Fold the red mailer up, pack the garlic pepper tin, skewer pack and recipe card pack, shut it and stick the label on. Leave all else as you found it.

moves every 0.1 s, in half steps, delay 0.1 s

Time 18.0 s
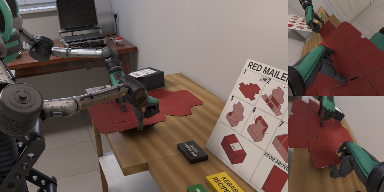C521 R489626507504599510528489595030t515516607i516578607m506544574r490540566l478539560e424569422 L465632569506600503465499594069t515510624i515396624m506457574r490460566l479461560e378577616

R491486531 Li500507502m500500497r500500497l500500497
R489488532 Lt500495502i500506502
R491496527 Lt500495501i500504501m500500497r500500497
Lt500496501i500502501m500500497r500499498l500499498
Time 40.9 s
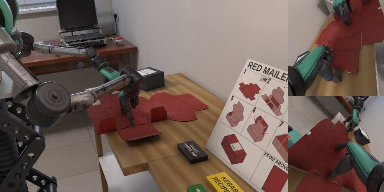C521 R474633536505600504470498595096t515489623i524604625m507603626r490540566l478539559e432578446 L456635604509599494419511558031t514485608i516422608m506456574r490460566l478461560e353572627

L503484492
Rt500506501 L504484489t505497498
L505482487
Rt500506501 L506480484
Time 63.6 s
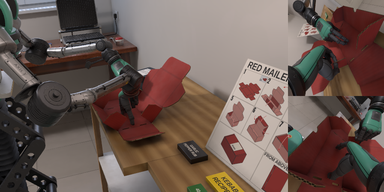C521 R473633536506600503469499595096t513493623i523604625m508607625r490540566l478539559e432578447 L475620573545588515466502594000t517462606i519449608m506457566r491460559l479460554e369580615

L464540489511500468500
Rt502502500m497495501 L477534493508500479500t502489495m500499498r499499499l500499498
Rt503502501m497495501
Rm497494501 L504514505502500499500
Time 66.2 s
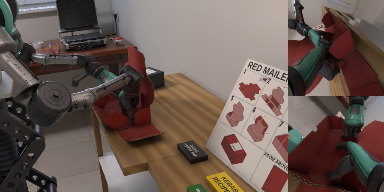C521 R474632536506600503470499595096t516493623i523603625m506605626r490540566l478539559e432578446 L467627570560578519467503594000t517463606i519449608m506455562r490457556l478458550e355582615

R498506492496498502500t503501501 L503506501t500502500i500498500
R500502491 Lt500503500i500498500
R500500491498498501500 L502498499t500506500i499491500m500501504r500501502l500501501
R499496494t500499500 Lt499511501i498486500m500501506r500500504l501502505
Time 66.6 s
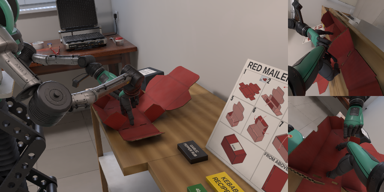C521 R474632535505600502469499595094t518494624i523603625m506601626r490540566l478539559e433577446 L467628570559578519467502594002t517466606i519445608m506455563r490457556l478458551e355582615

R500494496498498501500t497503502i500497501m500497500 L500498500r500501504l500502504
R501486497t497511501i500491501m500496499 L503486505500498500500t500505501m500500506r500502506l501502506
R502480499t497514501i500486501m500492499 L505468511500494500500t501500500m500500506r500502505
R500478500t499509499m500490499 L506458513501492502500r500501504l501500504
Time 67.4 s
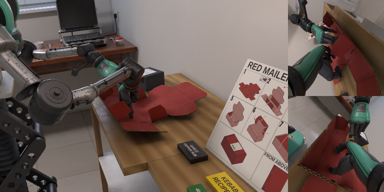C521 R474625534505600502468500595053t515513624i523582625m506580625r490540566l478539559e434576445 L467612575555581521462502592023t517479607i517427607m506456574r490460566l479461559e356579620

R498494501t500501500i500499500m500499500e526468481 L492472511498500505500
Rt501511498i500494499m500495498r500501498l501500499e531460481
R500500500t502523495i499488498m500489497r500500497l501500497e530458484
Rt503533490i499482497m499483495e529456486
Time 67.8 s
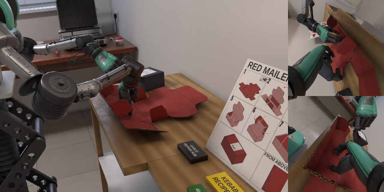C521 R474624534505600502468500595031t516526623i523573625m506572624r491540565l479539558e440568441 L466609577553582521462502592026t516482607i516425607m506456574r490460566l479461560e356577622

R497496499503502501500t502527491i499484497m499485496r500500497e523460482 L501502502t500503501i500497501
R488478493508514503500t498484504i501506502m500507503r500500502l500500502e503472465 L503502507493500503500t499509508i499491509
R478462486514528506500 L505504511487502506500t499512514i499486517
R472454483517534507500 L506502513486502509500t498512515i499491515
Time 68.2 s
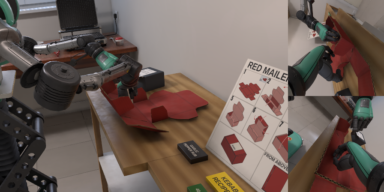C521 R472621533503600506477495597022t516532623i524568625m506568625r491540565l479539558e441562434 L466609578552584517462505592039t516489615i515415617m506456574r490460566l479461560e357577622

R472452483517534507500l500500502 L506502513486502509500t502507510
R473456484517534507500 L506502513485502510500t501503504i500499502
R473462484516534506500 L507504514484502508500t501500501
R470474483514534502500 L507504514484502508500t499501500
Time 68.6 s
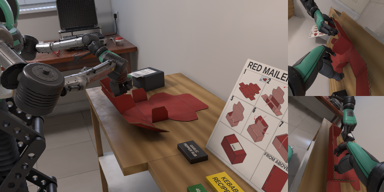C521 R466612530502599517502483598035t515522624i524572626m506572625r491540566l479539560e434558422 L467610580546588507463512592048t516496624i515410625m506456574r490460566l479461560e359576623

R468484484515534499500 L507504514486502509500
R466490485516536497500 L508504512486504509500t499501500
R466490485516536497500 L508504512486504507500
R469490486516534497500 L507504514484502508500
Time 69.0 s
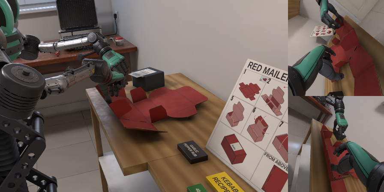C521 R460608527509596526526472592035t515522624i524572626m506572625r491540566l479539560e425556413 L469611582541591496464520591050t515497624i515410625m506456574r490460566l479461560e361576622

R469492486513534496500 L507502514485502510500
R467496487513536494500 L507502514486502509500
R468500489514536493500 L506504513486502509500
R470508488514536491500 L507504514486502509500
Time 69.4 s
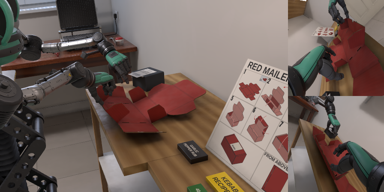C521 R454607525520592533546462580035t515522624i524572626m506572625r491540566l479539560e412561408 L470612585536592486464527589050t515497624i515410625m506456574r490460566l479461560e364576622

R470514488510536489500e401554507 L509504514485502510500
R470518488509538487500e387556519 L509504514484502508500
R470520488509538487500e372554530 L507504514486502507500
R470520488509538487500e360548541 L506504513486502509500
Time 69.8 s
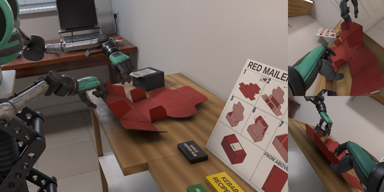C521 R448609523536587533561451562035t515522624i524572626m506572625r491540566l479539560e389572411 L471613587530592475463535586050t515497624i515410625m506456574r490460566l479461560e368576620

R470520488507536488500e352536553 L506504513486502509500
R470520488507536488500e351520565 L509504514486502509500
R468520489508536489500e357504573 L507504514485502510500
R469518491510536489500e376494575 L507504514485502510500
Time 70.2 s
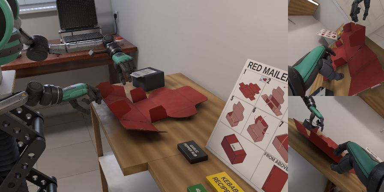C521 R442613520550582527571443541035t515522624i524572626m506572625r491540566l479539560e360576423 L472614590523591465462541583050t515497624i515410625m506456574r490460566l479461560e373576618

R472516491507532488500 L506504513486502507500
R482510495505520491500
L503502501
hold
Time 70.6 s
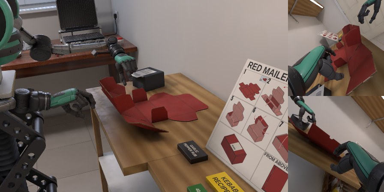C521 R439615519559578523573437527035t515522624i524572626m506572625r491540566l479539560e348575431 L473614591520589459462546580050t515497624i515410625m506456574r490460566l479461560e376576617

hold
hold
hold
L498498501
hold
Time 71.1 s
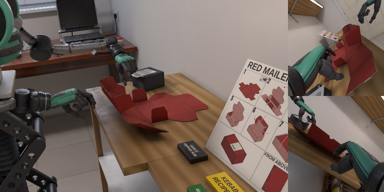C521 R439615519559578522573437528035t515522624i524572626m506572625r491540566l479539560e348575430 L473614591520589459462545580050t515497624i515410625m506456574r490460566l479461560e376576617

L497498499
hold
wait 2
Lt507496501i501496500m500500502
Lt534477499i502484497m499499518r500501508l500500502
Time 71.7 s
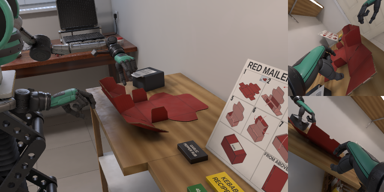C521 R439615519559578523573437528035t515522624i524572626m506572625r491540566l479539560e348575430 L473614591520589459461545580050t515497624i515409625m506456574r490460566l479461560e376576618

Lt554452485i507463485m497467547r498488538l499499519
Lt549430466i509455475m497414541r493443553l492475541
Lt514423454i509468479m499395508r492400525l481431533
Lt490443462m501422481r494409494l482419506
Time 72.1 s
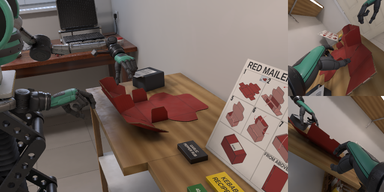C521 R439615519559578522573437528035t515522624i524572626m506572625r491540566l479539560e348575430 L473614591520589459461545580042t575442604i522368608m503402627r486431617l477451592e376576618

Lt482469480i503493493r499453482
Lt487488493m501491491r501489492
Lt493496499r500494494l500494494
R508476512496502506500e497508517 Lt496498499m500499499
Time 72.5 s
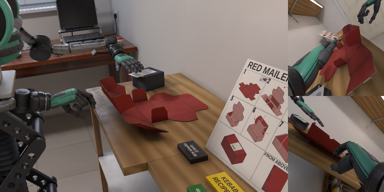C521 R439615519559578522573437528035t515522624i524572626m506572625r491540566l479539560e348575430 L473614591520589459462545580030t559397575i527357597m505347603r483360603l460379587e376576618

R524440531493502517500e504528540
R524432537493500519500e524538537 Ll500500499
R511462523e547532502
R502490508e561518471
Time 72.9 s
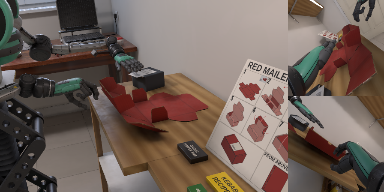C521 R442605524551584519578445530035t515522624i524572626m506572625r491540566l479539560e353581435 L473614591520589459462545580029t556396574i527357597m505347602r482355598l460377586e376576618

Re566512462
R510488502500500504500t500501500i500499500m500499500e566518480
R534460519495502518500t501506499i499496499m500497499l500500499e566544535
R553440532490502529500t500501500i500499500m500499500l500499500e582564583
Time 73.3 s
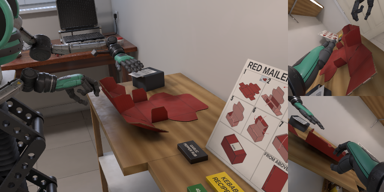C521 R443604525549585518580448530035t515522624i524572626m506572625r491540566l479539560e366586433 L473614591520589460462545580029t556396574i527357597m505347602r482355597l460377585e376576618

R563456521486500536500t501507499i500496499m500497499r499501499l500500499e587556589
R563492501486498536500t500500501i500498500m500497500r499500501l500500501
R551524491491498531500t500502500i500495500m500495500
R536544492492500526500t499502501r500500501
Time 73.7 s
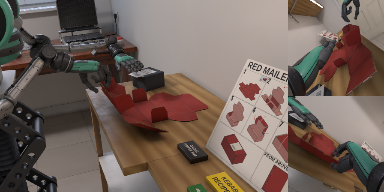C521 R455598528528596509590471534026t515527624i524568625m506568625r490540566l479539560e381595448 L473614591520589459461545580029t556396574i527357597m505347602r482355597l460377585e376576618

R525552497495500518500t500504500i500496500m500496500
R517546503498500510500i500496500m500496500l500500499
R511526504i500499500m500499500
Rt501511497i499495499m500495498r500500498l501500498
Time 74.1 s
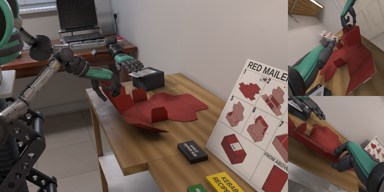C521 R460608527516598506592482535018t515530624i524563625m506563625r490540566l478539560e384595450 L473614591520589459461545580029t556396574i527357597m505347602r482355597l460377585e376576618

Rt500502500i500499500m500499500r501500500l501500500
Rt500504499i500497499m500498499r500500499l501500500
Rt499495501i501502500m500502501r500500501l500500501
Rt499501501i500497501m500497501
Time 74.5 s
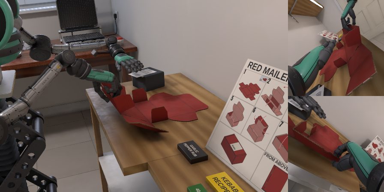C521 R460608527517598507592482534011t516534623i524560624m506561624r490540565l479539559e384595450 L473614591520589459461545580029t556396574i527357597m505347602r482355597l460377585e376576618

R498500501498500501500i500498501
Ri500496500m500496500
Rt500504500i500494500m500495500
Rt500505500m500495500
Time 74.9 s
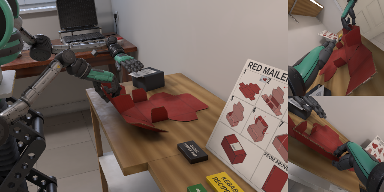C521 R460608527516598506592483535007t515536624i524557626m506558625r490540566l479539560e384595451 L473614591520589459461545580029t556396574i527357597m505347602r482355597l460377585e376576618

Ri500495500m500495500
Rt500504500i500495499m500495500
Rt501507497i499495498m500497498r500500499l500500499
Rt502518492i497491496m500493495r500500497l500500497
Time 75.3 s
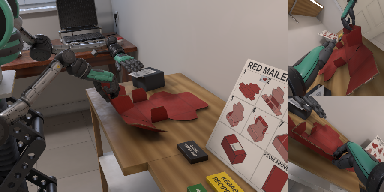C521 R460608527516598506592483535000t515538625i524553626m506553626r490540566l479539560e384595451 L473614591520589459461545580029t556396574i527357597m505347602r482355597l460377585e376576618

Rt504528487i496487494m499489493
R496506497r500500497l501501497
R488526494501500497500m499489494r500500497l501501498
R480544492i497486494r500500497l501501498
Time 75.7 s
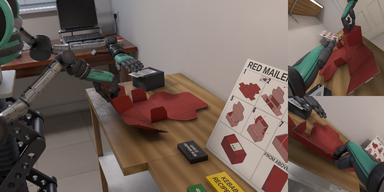C521 R459610527517598506592482534000t515540624i523553625m506553624r490540562l479540556e382595449 L473614591520589459461545580029t556396574i527357597m505347602r482355597l460377585e376576618

R480554492r500500497l500500498
R486554494r500500497l500500498
R495548498495500509500
R504538503493500519500i498487494r500501498l500501498
